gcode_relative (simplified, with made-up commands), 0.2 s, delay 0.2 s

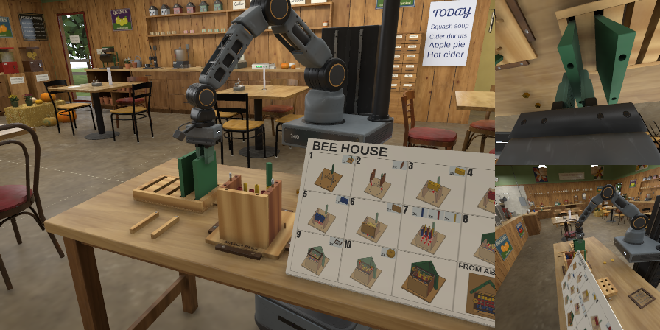R 511 -165 145, 0 0 -100, 24 -97 0, 14. Base. Camera 1210 562 468, -74 -59 -33, -62 78 -3

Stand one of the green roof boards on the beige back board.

G91 G1 X0.0 Y0.0 Z15.9 A0.0 B0.0 C0.0 S7.1
